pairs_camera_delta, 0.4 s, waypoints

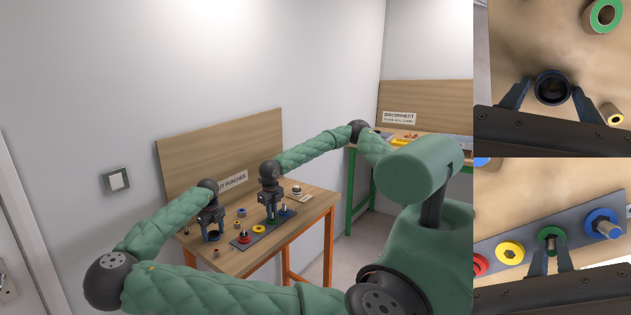R 152 247 1158, 9 94 33, 81 -26 53, 14. L -94 318 1104, 9 94 33, 73 -29 62, 71. Base. Camera 673, -9 -94 -33

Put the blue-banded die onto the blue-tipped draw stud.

R: position x=+0 y=+0 z=+0 grip=-14 | L: position x=+0 y=+0 z=+1 rotation rx=-0.1 ry=+0.0 rz=-0.1 grip=-40 | base forward=+0 left=+0 turn_left=+0.0
